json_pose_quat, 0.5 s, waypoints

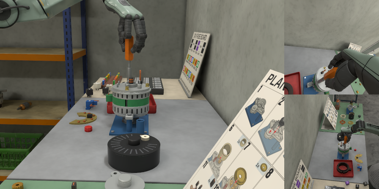R 623 -128 256, 0 0 -100, 30 -95 0, 34, tips 19 29 149, 31 83 150, 8 83 150, -13 48 80. Base. Camera 238 -950 323, 45 86 -25, 89 -46 2
{"arm": {"position": [0.623, -0.128, 0.256], "rotation": [0.002, 0.989, 0.151, -0.002], "gripper": 0.034, "thumb": [0.019, 0.029, 0.149], "index": [0.031, 0.083, 0.150], "middle": [0.008, 0.083, 0.150], "ring": [-0.013, 0.048, 0.080]}, "base": [0.000, 0.000, 0.000]}

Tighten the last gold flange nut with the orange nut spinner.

{"arm": {"position": [0.622, -0.129, 0.257], "rotation": [-0.001, 0.857, 0.515, 0.000], "gripper": 0.035}}
